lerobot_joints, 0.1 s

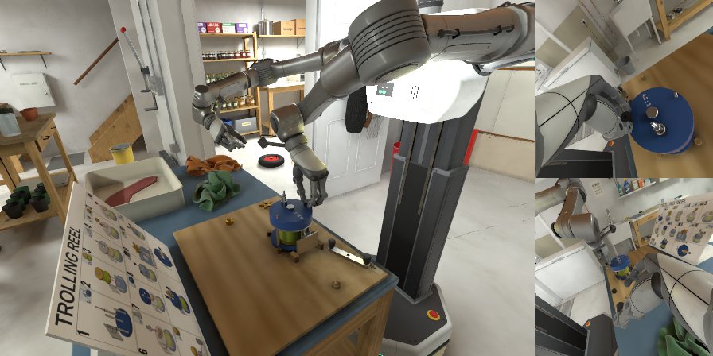R joints 54 66 -60 79 147 -81 -30, 537 -292 212, -71 41 -57, 50 87 0, 21, tips 15 24 122, 17 77 124, 7 47 80, -11 43 71. L joints 90 23 -101 109 97 -96 -157, 490 49 132, -1 0 -100, 19 -98 0, 18, tips 16 -33 134, 26 -67 136, 7 -67 135, -11 -46 60. Torso joints 805. Base. Camera 852 558 498, -39 -82 -43, -89 44 -4
{"right_j1.pos": 53.8, "right_j2.pos": 65.7, "right_j3.pos": -59.8, "right_j4.pos": 78.6, "right_j5.pos": 146.6, "right_j6.pos": -80.7, "right_j7.pos": -29.7, "right_grip.pos": 21, "right_thumb_x.pos": 15.4, "right_thumb_y.pos": 24.5, "right_thumb_z.pos": 122.0, "right_index_x.pos": 16.9, "right_index_y.pos": 77.1, "right_index_z.pos": 123.8, "right_middle_x.pos": 6.7, "right_middle_y.pos": 47.1, "right_middle_z.pos": 79.9, "right_ring_x.pos": -10.9, "right_ring_y.pos": 43.3, "right_ring_z.pos": 71.3, "left_j1.pos": 90.1, "left_j2.pos": 22.7, "left_j3.pos": -101.3, "left_j4.pos": 109.0, "left_j5.pos": 97.5, "left_j6.pos": -96.3, "left_j7.pos": -156.9, "left_grip.pos": 17, "left_thumb_x.pos": 15.7, "left_thumb_y.pos": -33.1, "left_thumb_z.pos": 133.8, "left_index_x.pos": 25.6, "left_index_y.pos": -66.9, "left_index_z.pos": 135.7, "left_middle_x.pos": 6.9, "left_middle_y.pos": -67.2, "left_middle_z.pos": 135.2, "left_ring_x.pos": -10.8, "left_ring_y.pos": -46.3, "left_ring_z.pos": 60.0, "t1.pos": 804.5, "forward.pos": 0.0, "left.pos": 0.0, "turn_left.pos": 0.0}

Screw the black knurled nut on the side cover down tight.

{"right_j1.pos": 53.8, "right_j2.pos": 65.7, "right_j3.pos": -59.8, "right_j4.pos": 78.6, "right_j5.pos": 146.6, "right_j6.pos": -80.8, "right_j7.pos": -29.7, "right_grip.pos": 21, "right_thumb_x.pos": 15.9, "right_thumb_y.pos": 24.3, "right_thumb_z.pos": 122.1, "right_index_x.pos": 17.0, "right_index_y.pos": 77.4, "right_index_z.pos": 123.8, "right_middle_x.pos": 6.7, "right_middle_y.pos": 47.1, "right_middle_z.pos": 80.0, "right_ring_x.pos": -10.9, "right_ring_y.pos": 43.9, "right_ring_z.pos": 71.2, "left_j1.pos": 91.3, "left_j2.pos": 22.4, "left_j3.pos": -103.4, "left_j4.pos": 111.9, "left_j5.pos": 93.2, "left_j6.pos": -95.7, "left_j7.pos": -161.1, "left_grip.pos": 18, "left_thumb_x.pos": 15.7, "left_thumb_y.pos": -32.1, "left_thumb_z.pos": 133.8, "left_index_x.pos": 25.6, "left_index_y.pos": -67.6, "left_index_z.pos": 135.6, "left_middle_x.pos": 6.9, "left_middle_y.pos": -68.1, "left_middle_z.pos": 135.1, "left_ring_x.pos": -10.8, "left_ring_y.pos": -46.2, "left_ring_z.pos": 60.2, "t1.pos": 803.9, "forward.pos": 0.0, "left.pos": 0.0, "turn_left.pos": 0.0}
